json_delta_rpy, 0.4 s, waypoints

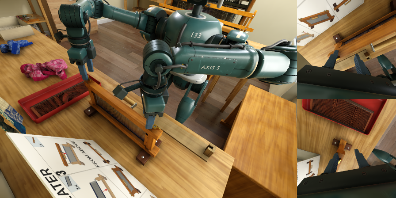R 508 -210 186, 0 0 -100, -84 -54 0, 50. L 526 117 185, 1 0 -100, -69 -73 0, 50. Base. Camera 753 251 537, -60 -37 -71, -60 79 9

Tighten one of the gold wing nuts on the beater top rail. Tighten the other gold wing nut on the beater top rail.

{"right": {"position": {"x": -22.7, "y": 23.4, "z": 0.1}, "rotation": {"roll": -0.2, "pitch": 0.3, "yaw": 5.9}, "grip": 0.45}, "left": {"position": {"x": -28.5, "y": 16.0, "z": -0.4}, "rotation": {"roll": -0.1, "pitch": 0.4, "yaw": 6.0}, "grip": 0.45}, "base": {"forward": 0.1, "left": -0.2, "turn_left": -0.1}}
